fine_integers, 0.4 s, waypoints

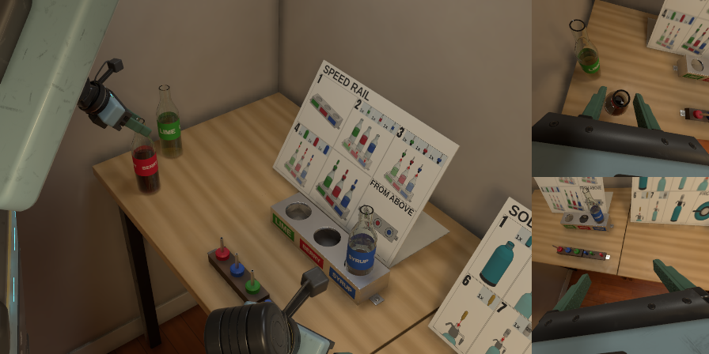R 443 -50 1071, 50 42 -76, 65 -76 0, 110. L 301 690 950, 63 19 -75, 29 -96 0, 48. Base. Camera 247 -536 1794, 21 74 -64, 96 -28 0
44288,-4966,107101,-25765,-9470,-9504,11000,30098,69019,95039,-28204,-4117,-10568,4785,0,0,0

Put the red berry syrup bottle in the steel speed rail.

44266,-5040,107109,-25764,-9470,-9513,11000,30397,69154,94195,-28218,-4029,-10527,4785,-70,3,4
